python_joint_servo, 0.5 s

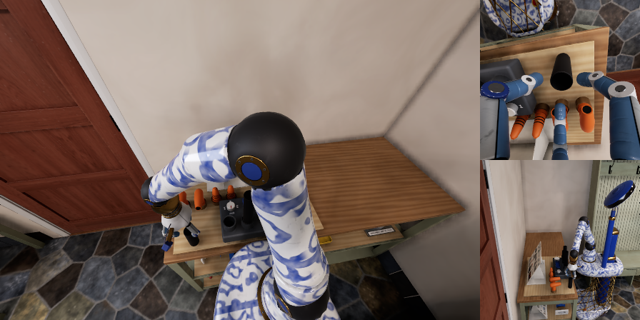R joints -27 19 28 121 -16 46 17, 299 282 161, 2 -6 -100, 65 76 -3, 53, tips 0 -35 146, 30 17 147, -30 17 147. Torso joints 535. Base. Camera 19 138 779, 68 -11 -73, -16 -99 0
arm.servo_j([-0.478, 0.326, 0.488, 2.110, -0.286, 0.796, 0.291])
arm.gripper.move(0.053)
arm.move_thumb(0.000, -0.035, 0.146)
arm.move_index(0.030, 0.017, 0.147)
arm.move_middle(-0.030, 0.017, 0.147)
torso.move(0.535)
base.move(0.000, 0.000, 0.000)

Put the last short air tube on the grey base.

arm.servo_j([-0.526, 0.427, 0.437, 2.145, -0.372, 0.671, 0.368])
arm.move_thumb(0.000, -0.034, 0.147)
arm.move_index(0.030, 0.017, 0.146)
arm.move_middle(-0.030, 0.018, 0.147)
